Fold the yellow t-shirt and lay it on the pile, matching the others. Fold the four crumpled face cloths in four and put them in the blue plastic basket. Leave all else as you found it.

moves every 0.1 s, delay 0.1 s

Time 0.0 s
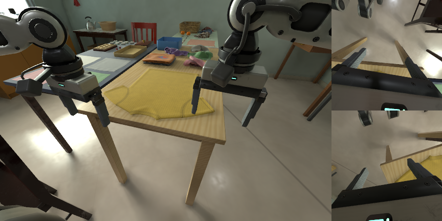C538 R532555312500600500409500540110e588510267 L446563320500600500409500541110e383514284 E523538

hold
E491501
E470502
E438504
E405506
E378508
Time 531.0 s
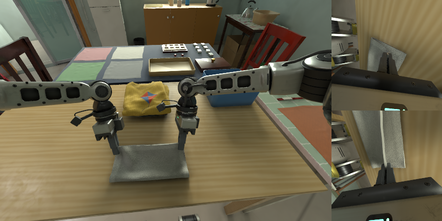C545 R512609308489587452494548588003e579535306 L457609305514587453495548588002e398534287 E494546

R501508509496500499500 L500508509497500500500
R500507507 L500507507497500500500
R500505505498500500500 L500505505
R501502503 L501503503499500500500
hold
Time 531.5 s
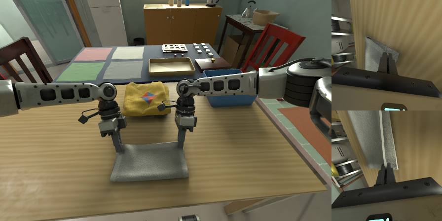C545 R513613312489584447495553585003e575539307 L457613309514585448495553585002e404537290 E494546

hold
hold
R500499500500500500517 L500499500500500500517
L500498500
R500499500
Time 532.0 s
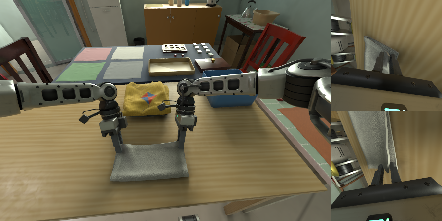C545 R513613313489584447494553585020e575539307 L457613309514585448495553585019e404538290 E494546

R500499501 L499499500
R501496503 L499496502
R501492506 L499492505500500500503
R501488508500500500503 L499489508
R502486509500500500504 L498487510
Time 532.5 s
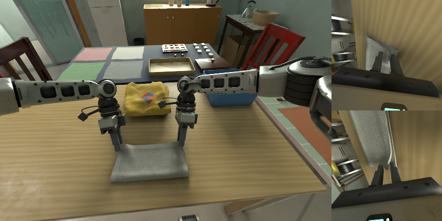C545 R513611315489584447494553585020e575538307 L457611311514584448495553585022e404537290 E494546

R502486509 L497486509
R501488507 L497487506
R499491504500501499500 L497489504
R498493501501503499504 L497490502501499499503
R497495499501505498500 L496490500502499499500
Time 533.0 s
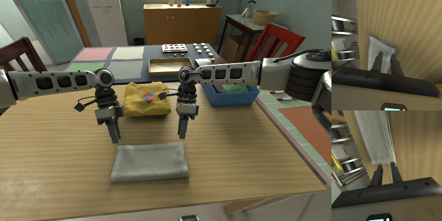C545 R513604318489584447496553585028e575535307 L455604314514584448495553585022e404534291 E494546

R495495497502507497503 L495490499503500499500
R493496496503510496500 L494491499504500498500
R492496495503513496503 L493491499505499497500
R490496495503515495500 L493492499506499497500
R490496495504516495503e502496500 L493492499506499497503e486491488
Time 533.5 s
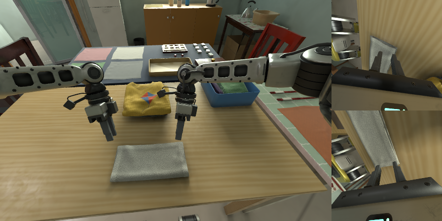C545 R510602316485587453515549586034e577532307 L452599314518588455496546589025e398531287 E494546

R490497495504516495500e502488500 L493493499506499497500e493493495
R490497494504517494500 L493493499506499497500e486495487
R489497495504517494500 L493493499507499497500
R490499494504516494505 L493495498507499497500
R491498495504516495500 L494494499506499497500
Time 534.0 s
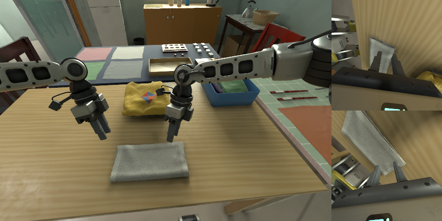C545 R504600313483593466549538579042e577525307 L448594313524591468496534594028e389527278 E494546

R490498495504516495500 L493495499506499497503
R490498495504517494500 L494495499506499497500
R490498494504517494504 L494495499506499497500
R490498494504517494500 L494495499506499497500
R490499495504516494503 L493496499506499497500
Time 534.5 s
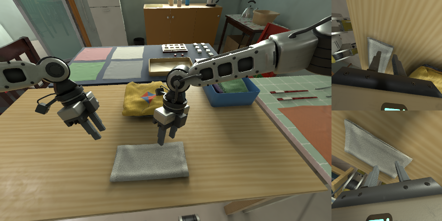C545 R499599310484596478572527564046e574520307 L445592313530593478496524597031e383526272 E494546

R490499495504516494500 L493496499506499497500
R490499495504517495500 L494496499506499497500
R490498494505517495500 L494496499506499497500
R490498494504517494504 L493496499506499497500
R490499494504516494500e476485499 L493496499506499497500
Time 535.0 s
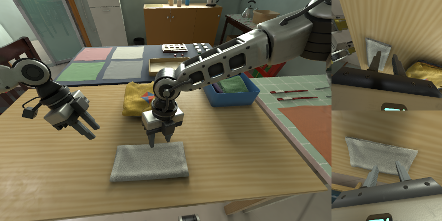C545 R493598307489599490591514540053e565513308 L441590312536593489496513599031e378526264 E494546

R490499495504516494500e475485498 L494497499506499497500
R490499494504516495500 L494497499506499497500
R490499494503514495503 L494498498506499497503
R492499495503512496500 L495498499505499498500
R494500496502509497500 L496498499504499498500
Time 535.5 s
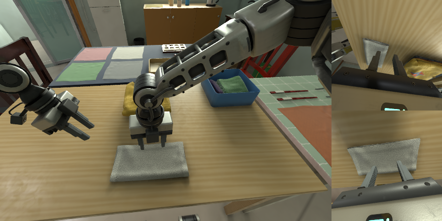C545 R488598305498600498599502513056e552506307 L438588312541591500494502600034e373527255 E494546

R497500497501505498500
hold
hold
hold
R499505499
R498510497
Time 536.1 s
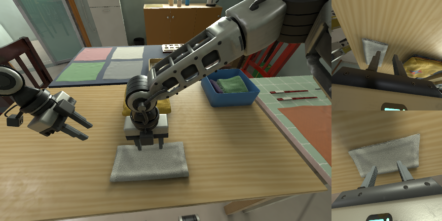C545 R487598304500600500600500506056e548505306 L437588312542591503493500600034e372528252 E494546

R498515496
R497517495500500500503
R497518495
R498518495
R498517496
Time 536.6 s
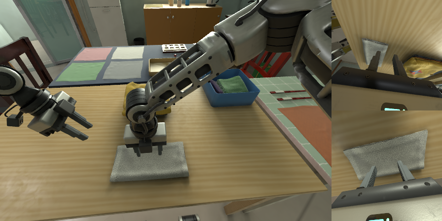C545 R485606301500600500600500506059e544510308 L437588312542591503493500600034e372528252 E494546

R498515498
R499513499
R500511499
R500510500
R500508500
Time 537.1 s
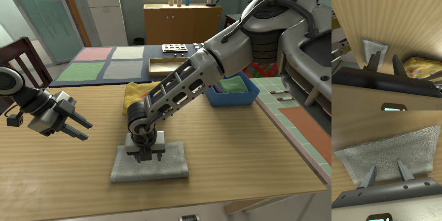C545 R485613300500600500600500506059e541514308 L437588312542591503493500600034e372528252 E494546

R500506500
R500505500500500500497
R500503500500500500509
hold
hold
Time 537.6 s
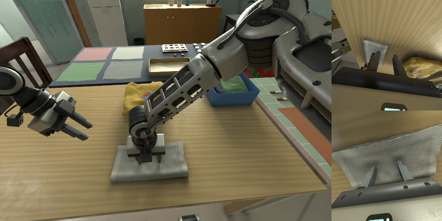C545 R484616300500600500600500506057e540516309 L437588312542591503493500600034e372528252 E494546

hold
hold
R501502500500500500490
R501502500500500500490
R500502500500500500490
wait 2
R501502500500500500503
R501502500500500500493
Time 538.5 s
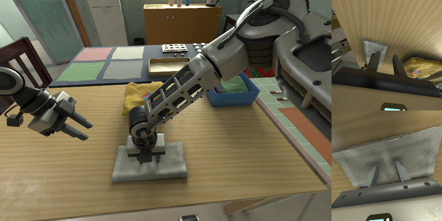C545 R484616300500600500600500506048e540516309 L437588312542591503493500600034e372528252 E494546

R501502500500500500490
hold
hold
R500502499500500500492
hold
